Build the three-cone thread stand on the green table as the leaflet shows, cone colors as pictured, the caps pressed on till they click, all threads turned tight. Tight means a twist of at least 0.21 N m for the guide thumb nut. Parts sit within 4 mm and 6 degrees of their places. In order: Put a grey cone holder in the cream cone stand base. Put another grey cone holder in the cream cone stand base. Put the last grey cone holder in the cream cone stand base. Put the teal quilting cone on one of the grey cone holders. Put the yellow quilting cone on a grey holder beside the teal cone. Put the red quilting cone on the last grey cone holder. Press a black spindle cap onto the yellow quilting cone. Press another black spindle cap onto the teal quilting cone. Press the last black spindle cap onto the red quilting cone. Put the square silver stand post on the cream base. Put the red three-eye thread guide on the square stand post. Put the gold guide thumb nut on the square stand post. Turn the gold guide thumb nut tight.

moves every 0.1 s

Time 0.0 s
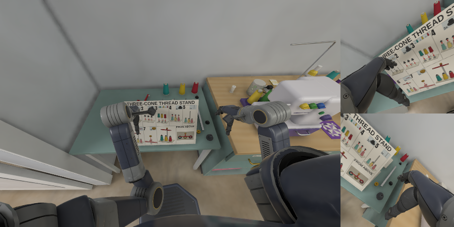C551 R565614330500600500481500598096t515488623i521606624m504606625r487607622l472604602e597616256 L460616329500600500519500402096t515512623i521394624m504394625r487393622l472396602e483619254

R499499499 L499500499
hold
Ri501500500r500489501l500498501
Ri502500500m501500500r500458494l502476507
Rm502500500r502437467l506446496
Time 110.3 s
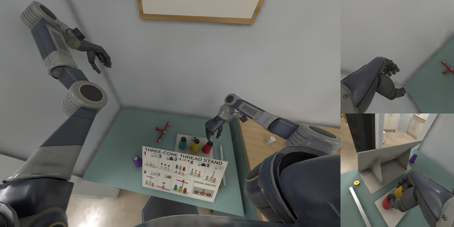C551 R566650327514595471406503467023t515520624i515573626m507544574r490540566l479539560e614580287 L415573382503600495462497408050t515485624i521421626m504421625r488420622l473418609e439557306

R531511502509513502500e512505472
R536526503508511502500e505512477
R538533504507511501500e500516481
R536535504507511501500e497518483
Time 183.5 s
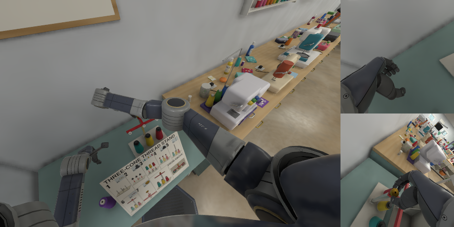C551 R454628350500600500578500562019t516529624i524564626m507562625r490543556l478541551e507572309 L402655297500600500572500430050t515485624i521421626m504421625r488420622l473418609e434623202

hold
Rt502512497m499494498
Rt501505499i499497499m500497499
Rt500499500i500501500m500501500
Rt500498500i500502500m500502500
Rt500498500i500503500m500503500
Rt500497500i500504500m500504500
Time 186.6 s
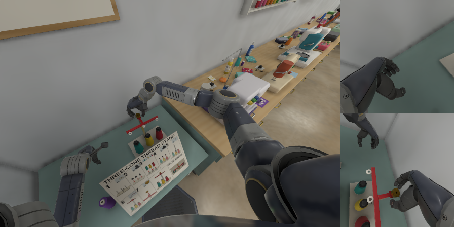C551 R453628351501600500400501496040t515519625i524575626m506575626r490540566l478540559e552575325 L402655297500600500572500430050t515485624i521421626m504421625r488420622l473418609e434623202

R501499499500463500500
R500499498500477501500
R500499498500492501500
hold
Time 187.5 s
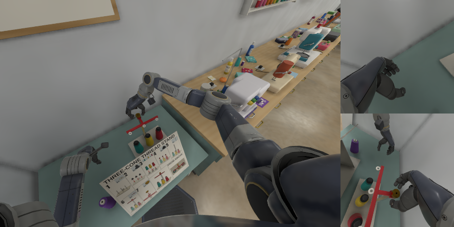C551 R453628350500600500405499468040t515519625i524575626m506575626r490540566l478540559e544577324 L402655297500600500572500430050t515485624i521421626m504421625r488420622l473418609e434623202

hold
hold
hold
Rt500506500i500494500m500494500
hold
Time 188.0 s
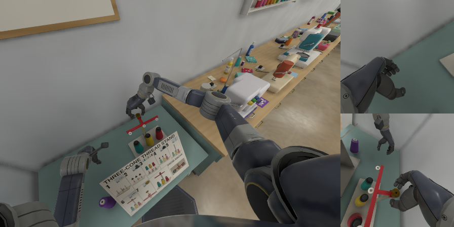C551 R453628351500600500405499468034t515522625i524571626m506571626r490540566l478540559e544577324 L402655297500600500572500430050t515485624i521421626m504421625r488420622l473418609e434623202

Rt500506500i500494500m500494500
Rt500505500i500494500m500494500
Rt500505500i500494500m500494500
Rt500505500i500494500m500494500
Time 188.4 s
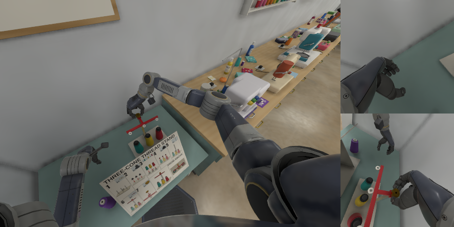C551 R453628351500600500405499468022t515528625i524564626m506565626r490540566l478540559e544577324 L402655297500600500572500430050t515485624i521421626m504421625r488420622l473418609e434623202

Rt500500499i500494499m500499499
Rt500504499i499498499m500497499
Rt501510498i499497499m500495498r500500499l501500499
Rt501515497i499496499m500494498r500500497l501500497
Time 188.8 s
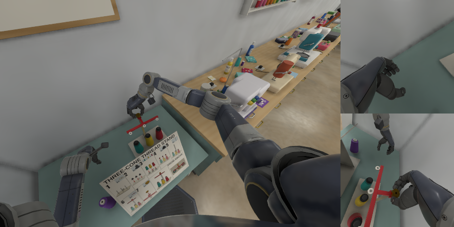C551 R453628351500600500405499468020t515528625i524562626m507564626r490540565l479540559e544577324 L402655297500600500572500430050t515485624i521421626m504421625r488420622l473418609e434623202

Rt501512497
Rr500500497l501500497
Rt501510497r500500497
Rr500500497l500500498
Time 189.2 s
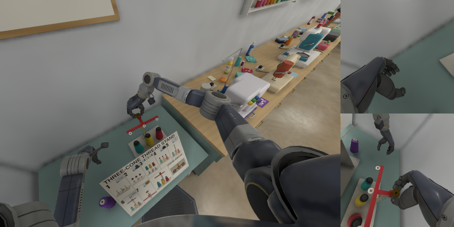C551 R453628351500600500405499468020t515528625i524562626m507564626r490540561l479540555e544577324 L402655297500600500572500430050t515485624i521421626m504421625r488420622l473418609e434623202

R502499499500505500500
R502499499500514500500t501511497r500500497l500500498e513498502
R501500499501524500500
R502499499501532500500r500501498l500501498
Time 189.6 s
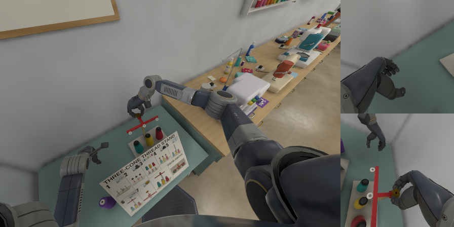C551 R453628351500600500400500495020t515528624i524562626m507564626r491540558l479540553e549576324 L402655297500600500572500430050t515485624i521421626m504421625r488420622l473418609e434623202

R502499498500536500500
R501500498499537500500t501512497i499495498m499493497r499501499l500501499e509500500
R500500498499538500500t502514496i499494498m499492497r499501499l500501499e501507498
R500499499500539500500
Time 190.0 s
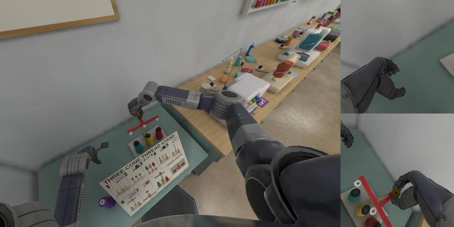C551 R453628351500600500413500550019t515529624i524562625m506564626r490541557l478541552e554576324 L402655297500600500572500430050t515485624i521421626m504421625r488420622l473418609e434623202

R500499499500540500500r500501499
R500499499500542500500r500501499e479499500
R501499499500545500500
R501499499500548499500e460499496
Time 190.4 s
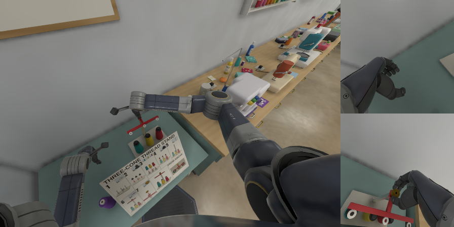C551 R453628351499600500462500592019t515529624i524562625m506564626r490542556l478542551e546576324 L402655297500600500572500430050t515485624i521421626m504421625r488420622l473418609e434623202

R501499499500549499500
R501499499500550499500e450496489
R501499498500550499500
R501499498500548499500
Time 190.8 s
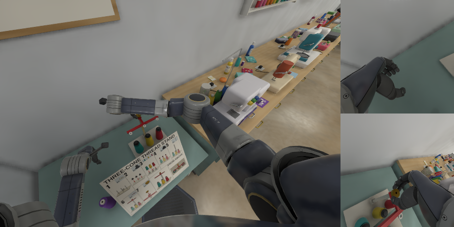C551 R453628351499600501535500594019t515529624i524562625m506564626r490542556l478542551e525576319 L402656297500600500572500430050t515485624i521421626m504421625r488420622l473418609e434623202

R502499498499544499500
R502499498499540500500
R502499497500531500500
R502499497500515499500
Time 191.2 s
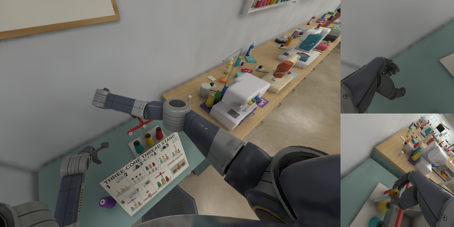C551 R453628351500600500578500563019t515529624i524562625m506564626r490542556l478542551e508573309 L402656297500600500572500430050t515485624i521421626m504421625r488420622l473418609e434623202

hold
hold
hold
hold
hold
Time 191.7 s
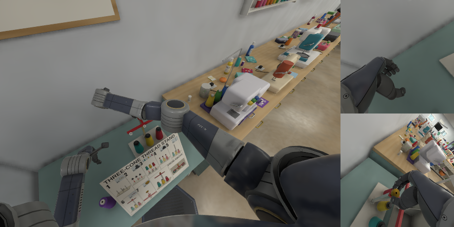C551 R453628351500600500578500562019t515529624i524562625m506564626r490542556l478542551e506573308 L402656297500600500572500430050t515485624i521421626m504421625r488420622l473418609e434623202

R501498498
hold
hold
Rt501511498i499495499m500494498r500501500
Rt500504499i500498499m500498499
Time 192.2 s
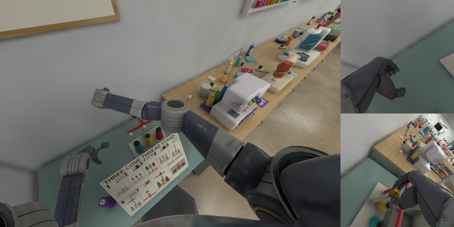C551 R453628351500600500578500563020t515528625i524562626m506564626r490543556l478542551e506573308 L402656297500600500572500430050t515485624i521421626m504421625r488420622l473418609e434623202

R502498498t500499500i500501500m500501500r500499500
Rt500498500i500502500m500502500r500499500
R502499499t500497500i500503500m500503500
Rt500496500i500504500m500504500
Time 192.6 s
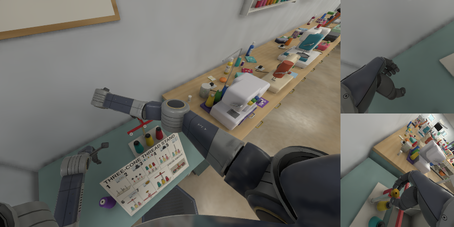C551 R454628351500600500578500563026t515525625i524565625m506567626r490542556l478542551e506573308 L402656297500600500572500430050t515485624i521421626m504421625r488420622l473418609e434623202

Rt500493500i500510500m500508500r500499502l500499503
Rr500499506
Rm500504499l501497504
Rl501499504
